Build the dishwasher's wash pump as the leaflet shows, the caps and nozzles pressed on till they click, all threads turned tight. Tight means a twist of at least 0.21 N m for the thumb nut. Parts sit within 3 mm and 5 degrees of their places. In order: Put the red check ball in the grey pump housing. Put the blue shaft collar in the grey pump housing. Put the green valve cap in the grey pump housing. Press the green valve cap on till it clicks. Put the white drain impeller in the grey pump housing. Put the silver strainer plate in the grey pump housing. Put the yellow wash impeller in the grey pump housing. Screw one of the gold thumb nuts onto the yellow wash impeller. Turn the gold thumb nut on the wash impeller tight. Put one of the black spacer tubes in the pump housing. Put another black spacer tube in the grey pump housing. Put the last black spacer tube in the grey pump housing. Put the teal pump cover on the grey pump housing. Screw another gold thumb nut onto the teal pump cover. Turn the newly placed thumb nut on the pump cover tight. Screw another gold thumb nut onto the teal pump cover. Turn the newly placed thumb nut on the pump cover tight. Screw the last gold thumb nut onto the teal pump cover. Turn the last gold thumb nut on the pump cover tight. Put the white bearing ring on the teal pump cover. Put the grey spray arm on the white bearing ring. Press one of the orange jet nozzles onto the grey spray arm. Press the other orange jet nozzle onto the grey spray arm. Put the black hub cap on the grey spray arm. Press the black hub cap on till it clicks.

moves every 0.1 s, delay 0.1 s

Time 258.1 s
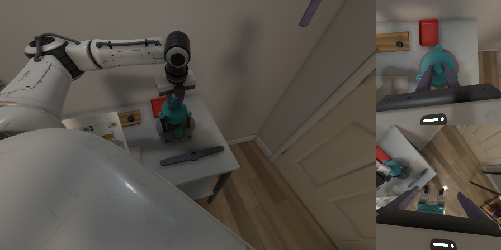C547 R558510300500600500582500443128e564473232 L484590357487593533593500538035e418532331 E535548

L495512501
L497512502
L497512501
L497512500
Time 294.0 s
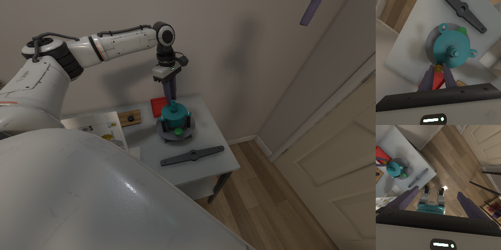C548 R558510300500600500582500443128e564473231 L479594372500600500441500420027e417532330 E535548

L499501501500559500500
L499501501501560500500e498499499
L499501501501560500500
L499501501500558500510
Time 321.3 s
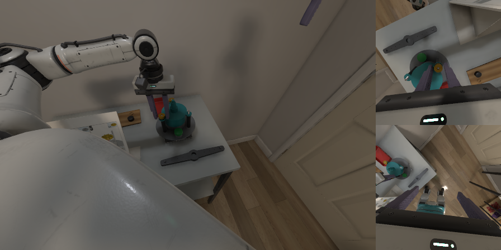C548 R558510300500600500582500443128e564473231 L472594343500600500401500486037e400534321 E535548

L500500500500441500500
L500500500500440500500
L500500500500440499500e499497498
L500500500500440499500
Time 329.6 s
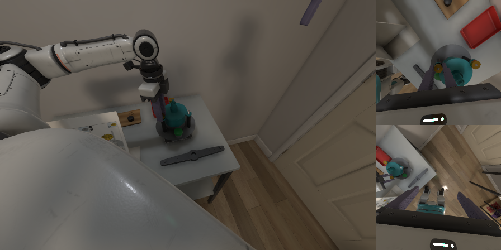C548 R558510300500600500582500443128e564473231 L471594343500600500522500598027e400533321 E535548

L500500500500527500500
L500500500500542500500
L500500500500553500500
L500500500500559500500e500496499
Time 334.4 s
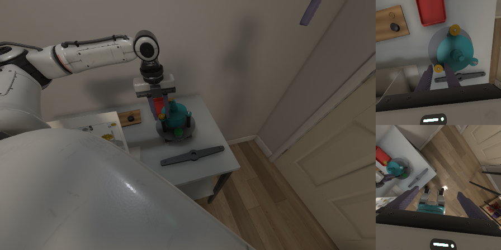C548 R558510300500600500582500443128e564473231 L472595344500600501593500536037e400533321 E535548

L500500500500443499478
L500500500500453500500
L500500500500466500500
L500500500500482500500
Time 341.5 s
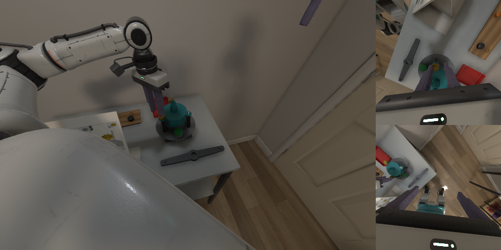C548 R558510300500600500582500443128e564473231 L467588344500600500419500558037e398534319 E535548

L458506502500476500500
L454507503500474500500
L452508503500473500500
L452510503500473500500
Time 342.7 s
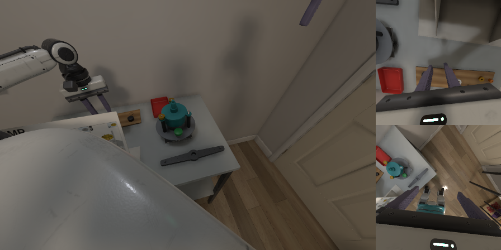C548 R558510300500600500582500443128e565473231 L406600347502600500417501445037e373538281 E535548

L453514502500473501500
L453514503500473501500
L453514503500473501500
L453515503500473500500e499502495
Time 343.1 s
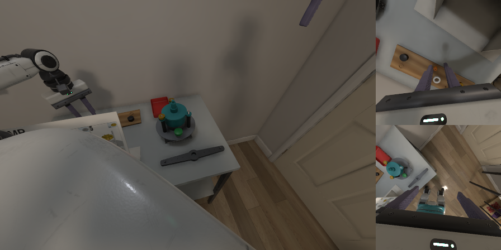C548 R558510300500600500582500443128e565473231 L385607349501600500446501416037e371538275 E535548

L453516503500474500500e500504498
L453516503500474501500e501504503
L454516504500474501500
L455517503500474501500
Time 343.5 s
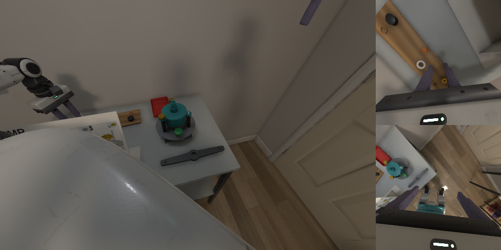C548 R558510300500600500582500443128e565473231 L365613350501600500484500401037e371539275 E535548

L460517503500477501500
L466514503501481501500
L475510502501486501500
L483507501500490501500
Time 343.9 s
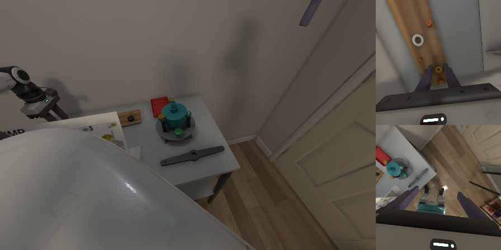C548 R558510300500600500582500443128e565473231 L348620350501600500516500401037e372539280 E535548

L491504501500495501500
L496502501500498500500
L499501500
hold
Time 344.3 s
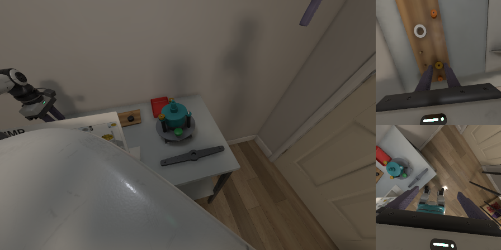C548 R558510300500600500582500443128e565473231 L344622351501600500524500403037e373540283 E535548

hold
hold
L500503499500500501500
L500506498
L500510498
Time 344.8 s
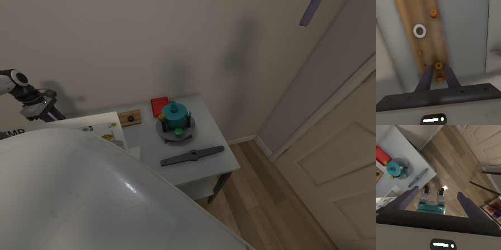C548 R558510300500600500582500443128e565473231 L345623351500600500523500403037e373540283 E535548

L500513500
L500513501
L500510501
L501505500
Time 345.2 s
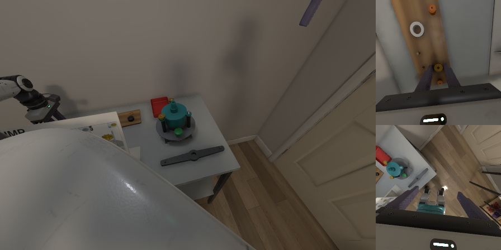C548 R558510300500600500582500443128e565473231 L345628350500600500523500403037e374541283 E535548

hold
hold
L499500500500500500477
hold
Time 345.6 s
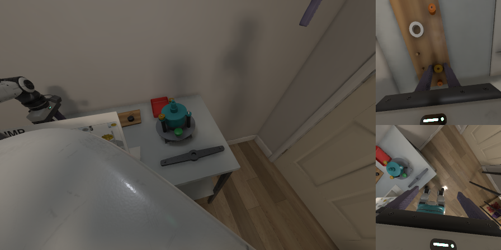C548 R558510300500600500582500443128e565473231 L345629350500600500523500403037e374541284 E535548

L500501500
hold
hold
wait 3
L503497500500498500500
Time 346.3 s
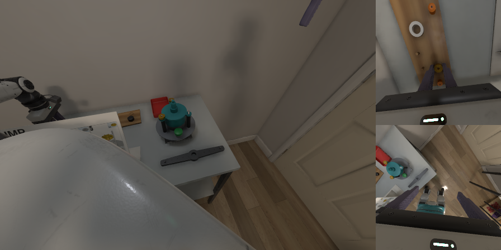C548 R558510300500600500582500443128e565473231 L345629350500600500523500403027e374541284 E535548

L506493500500497500500
L514487500500493500500
L523481500500489500500
L533476499500484500500e495497486
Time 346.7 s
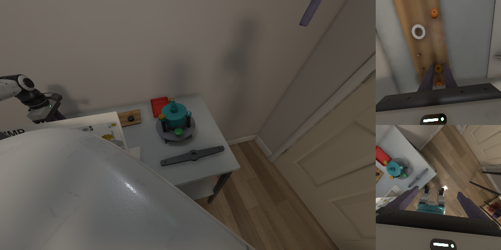C548 R558510300500600500582500443128e565473231 L348626350500600501529500404027e373540282 E535548

L541472500500481499500e496497487
L545470500500478499500e497496491
L547470499499477499500e499498496
L548471499499477499500
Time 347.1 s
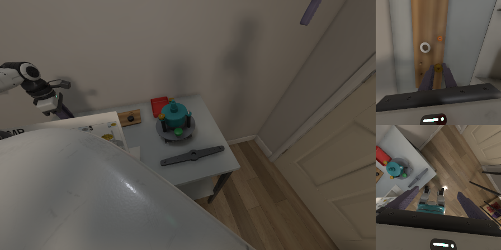C548 R558510300500600500582500443128e564473231 L364614351499600501554501416027e371538275 E535548

L548472500499477499500
L549473500499476499500
L549473501500476499500
L549474500500476499500
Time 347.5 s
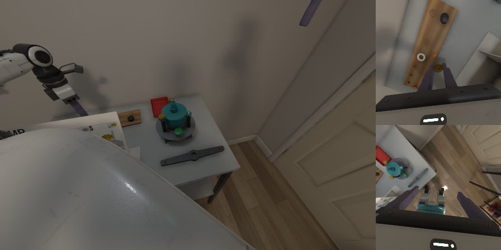C548 R558510300500600500582500443128e565473231 L385601350499600501580501440027e371537276 E535548

L549475500499476499500
L549476500499476499500
L550477500500475499500e510501526
L550478500500475499500e512502529
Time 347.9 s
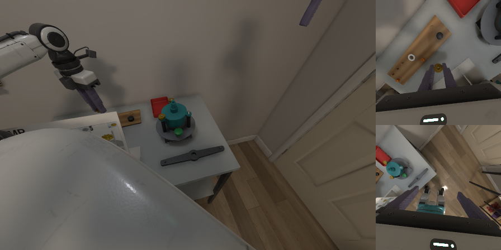C548 R558510300500600500582500443128e565473231 L406590350499600500596501471027e374536284 E535548

L550478500500475499500
L550480500500475499500
L551481500499475499500
L551483501499475499500
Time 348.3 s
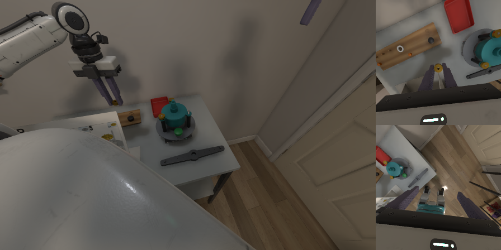C548 R558510300500600500582500443128e564473231 L428581350500600501600500508027e380535297 E535548

L551484501500475499500
L551486500500474500500
L552488500500474500500
L553491500500474499500e536491530
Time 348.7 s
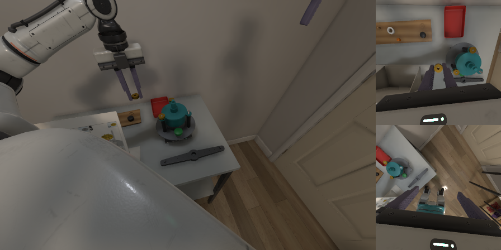C548 R558510300500600500582500443128e564473231 L451574351499600500589500545027e392533313 E535548

L553495500500474499500e537490527
L552499500501474499500
L552505500501474499500
L551513501500475499500
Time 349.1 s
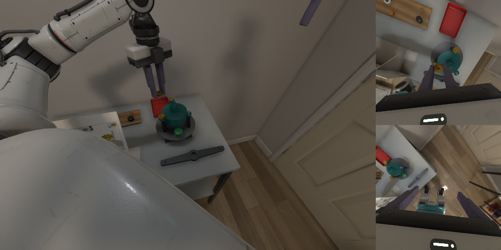C548 R558510300500600500582500443128e565473231 L474571351499600500566500575027e408530326 E535548

L547520501500476499500
L539526500500480499500
L529530500501485499500
L519527500501491499500
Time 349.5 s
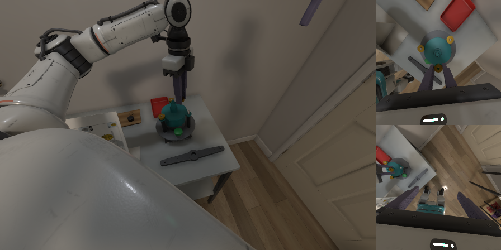C548 R558510300500600500582500443128e564473231 L494579351499600500536500593027e424531333 E535548

L511520501500495500500e507505502
L505511501500497500500e503501501
L502504500e500501500
Le499501500
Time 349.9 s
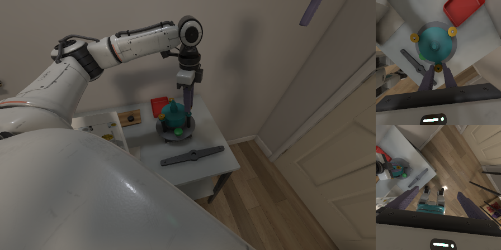C548 R558511300500600500582500443128e565473231 L500589351500600500527500596027e428534334 E535548

Re499502501
hold
hold
hold
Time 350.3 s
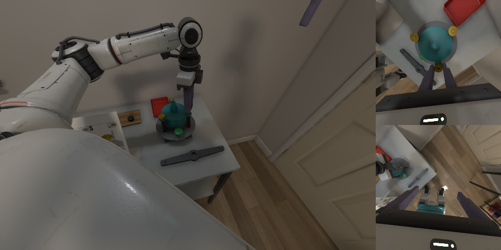C548 R558510300500600500582500443128e565473231 L500589351500600501527500596027e428535334 E535548

L500500500
hold
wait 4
L500502500500501500500
L500504500500502500500
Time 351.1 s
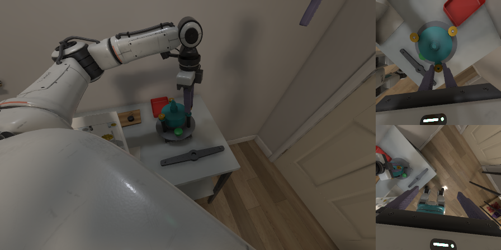C548 R558510300500600500582500443128e565473231 L500589351500600501527500596027e428535334 E535548

L500507500e500500500
L500509500e497500499
L500509500
L500507500
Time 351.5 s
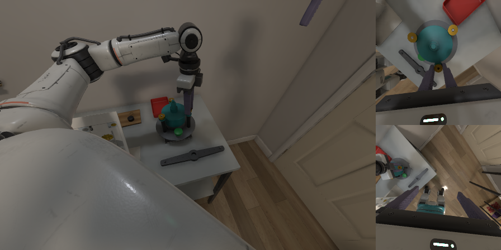C548 R558510300500600500582500443128e565473231 L500592351500600501528500596027e428535334 E535548

L500504500
hold
hold
L500500500500513500500
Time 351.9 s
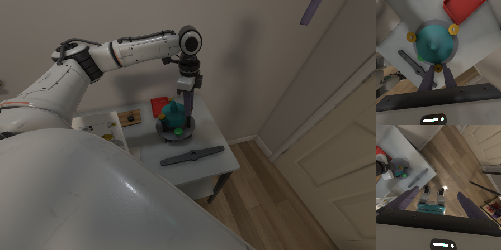C548 R558510300500600500582500443128e564473231 L500593351500600500528500596027e428535334 E535548

L500500500500527500500
L500500500500542500500
L500500500500553500500
L500500500500558500500e500498499
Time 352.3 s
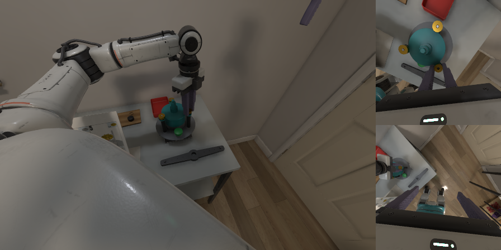C548 R558510300500600500582500443128e564473231 L500593351500600500569500572027e428536334 E535548

L499500500500560500500
L499500500500560500500
L499500500500560500500
L499500500500560500500e500500501
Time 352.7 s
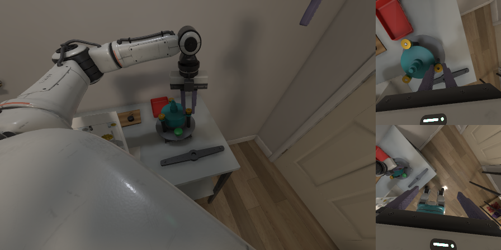C548 R558510300500600500582500443128e564473231 L500594351500600500600500491027e427536334 E535548

L499500500500560501500
L499500500500559500500
L499500501500560500500e500499501
L499500501501560501500
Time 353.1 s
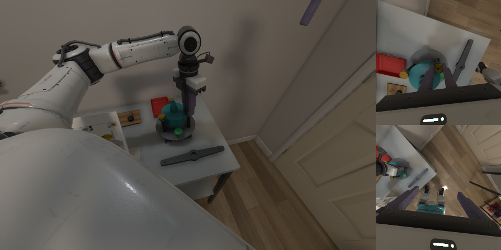C548 R558510300500600500582500443128e564473231 L500594351500600500555500417027e427537334 E535548

L499500501501560500500
L499500501500560500500e500499501
L499501501501560501500
L499501501501559500500
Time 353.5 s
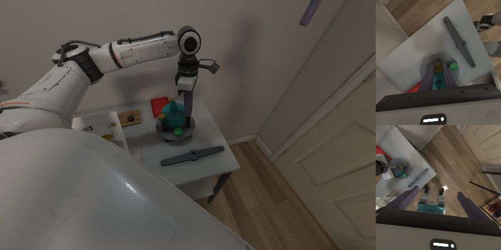C548 R558510300500600500582500443128e564473231 L500594351500600500469500405027e427536334 E535548

L500500501500559500500e500499501
L500500501500560500500
L500500501501560500500
L500500501501560500500
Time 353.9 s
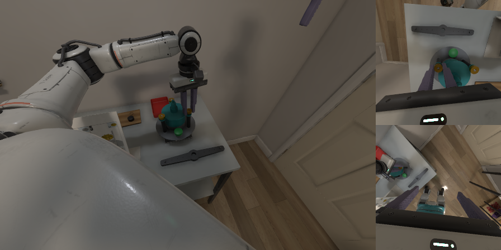C548 R558510300500600500582500443128e565473231 L500594351500600500406500465027e427536334 E535548

L500500501501560500500e500498501
L500500501500560500500
L500501501500558500510
L500501501501548500500
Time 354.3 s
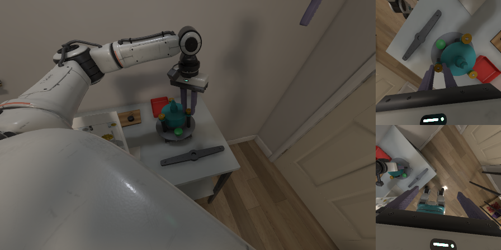C548 R558510300500600500582500443128e565473231 L500594351500600500414500551027e428536334 E535548

L500501501501532500500
L500501500500506500500
L499501500500481500500e498498500
L500500500500459500500
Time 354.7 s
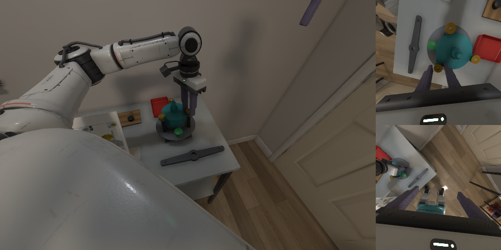C548 R558510300500600500582500443128e565473231 L500594351500600500433500574037e428537334 E535548

L500499500500446500500
L500500499500441500500e500498501
L500500500500440500500
L500500500500441500500
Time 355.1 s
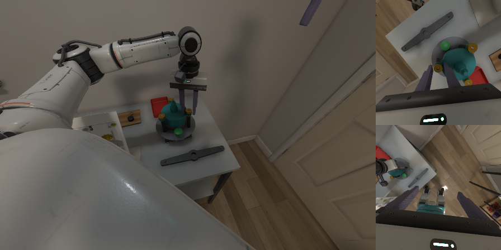C548 R558510300500600500582500443128e565473231 L500594351500600500400500504037e427536334 E535548

L500500500500441500500
L500500500500440500500e500498501
L500500500500440500500
L500500500500440500500
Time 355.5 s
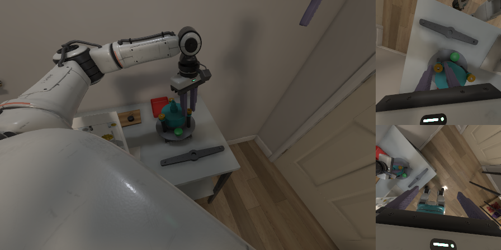C548 R558510300500600500582500443128e565473231 L500594351500600500434500425037e427536334 E535548

L500500500500440500500
L500500500500440500500e500499501
L500500500500440500500
L500500500500440500500
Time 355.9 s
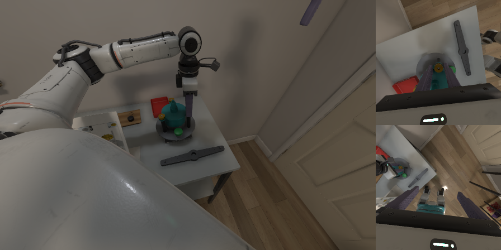C548 R558510300500600500582500443128e565473231 L500594351500600500518500402037e427536334 E535548

L500500500500441500500e499499501
L500500500500441500500
L500500500500440499500
L500500500500440499500e499499501
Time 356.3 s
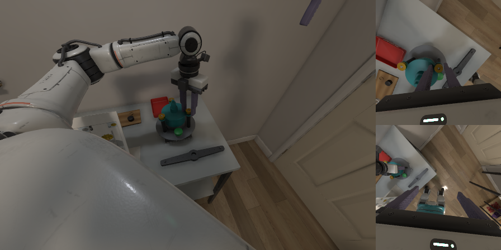C548 R558510300500600500582500443128e565473231 L500594351500600500588500453037e428536334 E535548

L500500500500440500500
L500500500500440500500
L500500500500440500500e500499501
L500500500500440499500
